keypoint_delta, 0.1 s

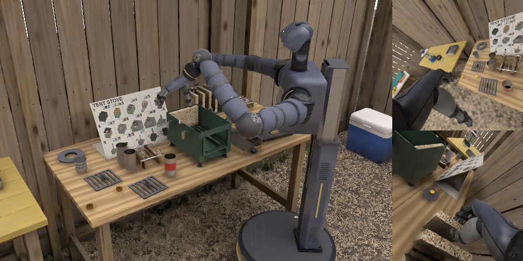R -26 949 2329, 0 100 0, -81 0 -59, 17, tips 15 30 124, 21 62 125, 4 62 125, -13 61 122, -28 63 109. L -79 662 1502, 0 100 0, 100 0 -7, 96, tips 15 12 123, 21 -106 124, 4 -106 125, -13 -107 122, -28 -104 102. Base. Camera 1836, 0 46 89, 100 -1 0

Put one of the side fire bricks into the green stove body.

R500494500486501490513500510t504531487i499486494m501492496r501495498l500498500 B500500500
